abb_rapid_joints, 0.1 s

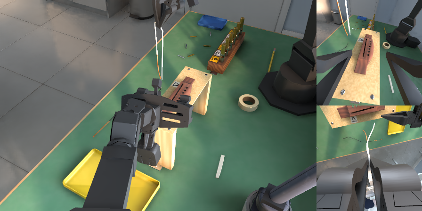R joints 52 8 63 -9 89 53, 365 -133 321, 33 16 -93, 2 98 18, 0. L joints 59 14 101 82 23 96, 282 -57 189, 9 -89 -44, -98 -16 14, 66. Camera 34 399 672, 38 -61 -70, -85 -53 0
T_ROB_R: MoveAbsJ [51.9,8.3,63.2,-9.1,89.2,53.4], vmax, fine, tool0;
T_ROB_R: g_MoveTo 0.2;
T_ROB_L: MoveAbsJ [59.3,13.8,101.3,82.0,22.7,95.8], vmax, fine, tool0;
T_ROB_L: g_MoveTo 65.7;

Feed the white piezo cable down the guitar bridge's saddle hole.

T_ROB_R: MoveAbsJ [52.8,6.4,65.8,-10.3,86.9,47.7], vmax, fine, tool0;
T_ROB_R: g_MoveTo 0.0;
